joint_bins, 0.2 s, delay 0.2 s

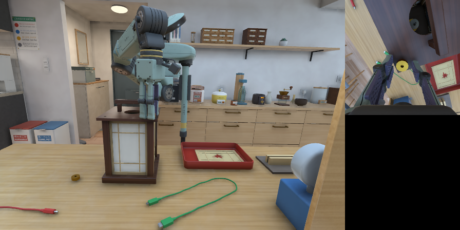R joints 30 117 -88 65 114 -102 143, 814 66 1043, 1 0 -100, -97 24 -1, 40. Torso joints 612. Base. Camera 1322 183 1159, -97 -10 -24, -11 99 3

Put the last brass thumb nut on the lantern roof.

126 130 130 121 128 122 120 85 128 128 128 128
